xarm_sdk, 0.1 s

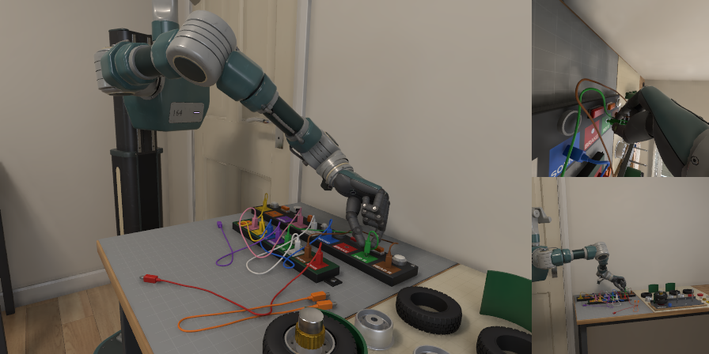R 677 -103 47, 23 -65 -72, 95 31 2, 0, tips 15 37 124, 16 58 126, 7 45 64, -10 43 56, -22 42 51. Base. Camera 810 -708 293, -50 84 -21, 86 52 3
arm.set_servo_cartesian([676.8, -102.7, 47.1, 178.7, 43.8, 107.1])
arm.set_gripper_position(0)
arm.move_thumb(14.9, 37.5, 124.2)
arm.move_index(15.7, 57.7, 125.9)
arm.move_middle(7.0, 44.9, 63.7)
arm.move_ring(-9.7, 42.6, 56.4)
arm.move_little(-22.2, 41.5, 51.1)
base.move(0.0, 0.0, 0.0)

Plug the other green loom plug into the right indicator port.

arm.set_servo_cartesian([676.7, -102.4, 43.5, 178.7, 43.7, 107.1])
arm.move_thumb(15.5, 46.1, 121.3)
arm.move_index(16.9, 49.5, 123.4)
arm.move_middle(6.9, 44.9, 64.1)
arm.move_ring(-9.9, 42.9, 57.1)
arm.move_little(-22.0, 41.5, 51.0)
